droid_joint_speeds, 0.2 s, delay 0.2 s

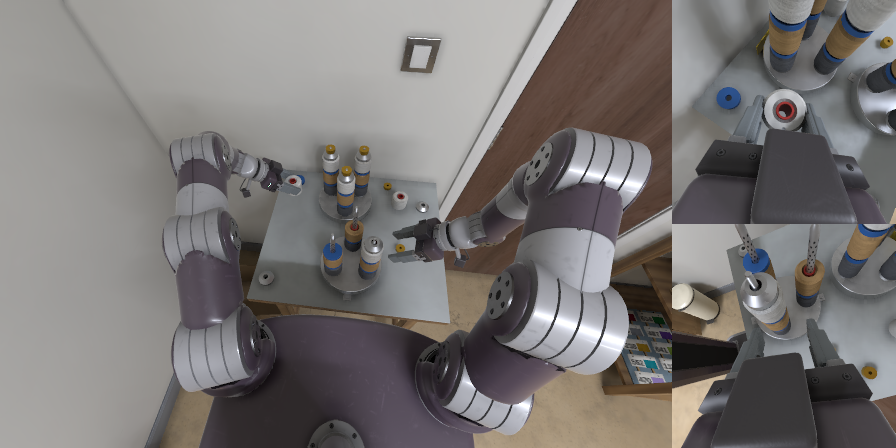R joints 16 20 37 110 -109 -48 18, 375 -113 191, 11 70 -70, 99 -16 -1, 62. L joints 20 66 6 68 -119 -53 51, 608 224 134, 32 -63 -71, -90 -44 -2, 55. Torso joints 795. Base. Camera 12 9 837, 54 6 -84, 12 -99 0

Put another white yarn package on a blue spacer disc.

[0.05, 0.80, -0.15, -0.75, -0.13, -0.05, 0.12, 0.34, -0.09, -0.71, 0.17, 0.72, 0.03, -0.01, -0.26, 0.45, 0.000, 0.000, 0.000, 0.00]
